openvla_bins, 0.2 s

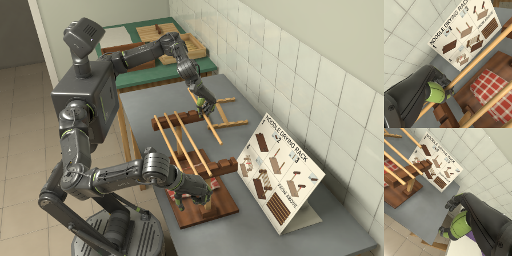R 0 225 1114, 3 82 58, 90 -27 34, 50, tips 15 14 124, 23 79 125, 6 79 125, -10 40 66, -21 39 59. L 48 -52 1555, -18 81 56, -98 -9 -20, 0, tips 16 -39 124, 21 -52 126, 4 -51 124, -12 -48 121, -28 -50 109. Base. Camera 1166, -3 -81 -59

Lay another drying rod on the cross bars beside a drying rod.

128 128 128 128 128 128 134 128 128 128 128 128 128 128 128 128 128 128 128 128 128 128 123 155 103 128 125 130 0 128 128 128 128 128 128 128 128 128 128 128 128 129 128 128 128 128 128
